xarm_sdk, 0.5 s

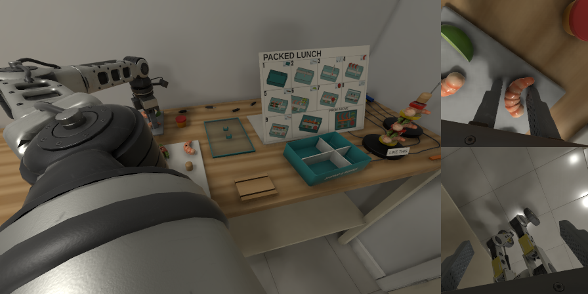R 329 -279 268, 0 0 -100, -50 -87 0, 110. L 148 699 24, 0 0 -100, 9 -100 0, 32. Base. Head 59 43. Camera 83 71 421, 38 63 -68, 86 -51 0
right.set_servo_cartesian([329.3, -279.2, 268.3, -179.9, -0.2, -30.0])
right.set_gripper_position(850)
left.set_servo_cartesian([147.7, 698.5, 24.0, -180.0, 0.0, 5.0])
left.set_gripper_position(246)
base.move(0.0, 0.0, 0.0)
head.move(59.3, 42.6)

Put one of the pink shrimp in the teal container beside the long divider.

right.set_servo_cartesian([329.2, -279.3, 268.4, -179.9, -0.2, -30.0])
left.set_servo_cartesian([148.3, 698.5, 24.3, -179.9, 0.0, 5.0])
left.set_gripper_position(216)
